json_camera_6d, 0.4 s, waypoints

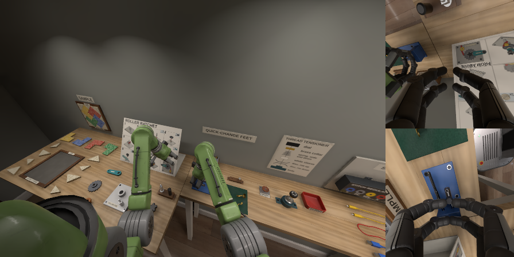R 33 295 719, -8 78 63, -54 50 -68, 7, tips 18 -12 130, 18 11 131, -18 5 131, -18 -6 131. L -118 171 711, 33 56 76, -80 -26 53, 10, tips 18 13 147, 18 -13 147, -18 -13 146, -18 13 147. Base. Camera 712, 0 -81 -59
{"right": {"position": [0.033, 0.295, 0.719], "rotation": [0.839, 0.390, -0.379, -0.538, 0.496, -0.682], "gripper": 0.007, "thumb": [0.018, -0.012, 0.130], "index": [0.018, 0.011, 0.131], "middle": [-0.018, 0.005, 0.131], "ring": [-0.018, -0.006, 0.131]}, "left": {"position": [-0.118, 0.171, 0.711], "rotation": [-0.497, 0.787, -0.365, -0.804, -0.260, 0.535], "gripper": 0.010, "thumb": [0.018, 0.013, 0.147], "index": [0.018, -0.013, 0.147], "middle": [-0.018, -0.013, 0.146], "ring": [-0.018, 0.013, 0.147]}, "base": [0.000, 0.000, 0.000]}

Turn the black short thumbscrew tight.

{"right": {"position": [0.043, 0.291, 0.726], "rotation": [0.305, 0.627, -0.717, -0.952, 0.179, -0.248], "gripper": 0.000, "thumb": [0.018, -0.006, 0.127], "index": [0.018, 0.002, 0.126], "middle": [-0.018, -0.005, 0.125], "ring": [-0.018, 0.004, 0.125]}, "left": {"position": [-0.119, 0.172, 0.711], "rotation": [-0.495, 0.791, -0.361, -0.804, -0.258, 0.537], "gripper": 0.011, "thumb": [0.018, 0.013, 0.147], "index": [0.018, -0.013, 0.147], "middle": [-0.018, -0.013, 0.147], "ring": [-0.018, 0.013, 0.147]}, "base": [0.000, 0.000, 0.000]}
